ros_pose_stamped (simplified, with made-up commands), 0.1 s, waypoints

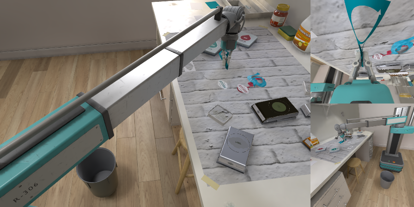R 662 -749 865, -31 6 -95, -18 -98 0, 2. Camera -92 -349 1447, 69 -8 -72, -13 -99 -2
pose: {position: {x: 0.6624, y: -0.7491, z: 0.8650}, orientation: {x: -0.983, y: 0.090, z: 0.158, w: 0.015}}
gripper: {position: 0.0016}

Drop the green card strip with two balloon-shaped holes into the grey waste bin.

pose: {position: {x: 0.6574, y: -0.7129, z: 0.8650}, orientation: {x: -0.983, y: 0.090, z: 0.157, w: 0.014}}
gripper: {position: 0.0000}
